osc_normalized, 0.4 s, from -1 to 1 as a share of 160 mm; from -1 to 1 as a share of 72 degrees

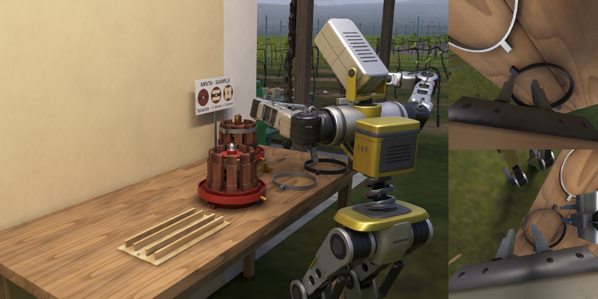R 381 -220 207, -15 6 -99, 34 94 0, 34. L 440 -87 67, -6 -19 -98, 94 -35 1, 34. Base. Camera -1099 970 598, 89 -37 -26, -38 -92 -1

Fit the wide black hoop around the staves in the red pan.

[0.279, -0.074, -0.209, -0.001, -0.062, 0.501, 0.38, -0.086, -0.014, 0.020, -0.071, 0.005, 0.375, 0.37, 0.000, 0.000, 0.000]
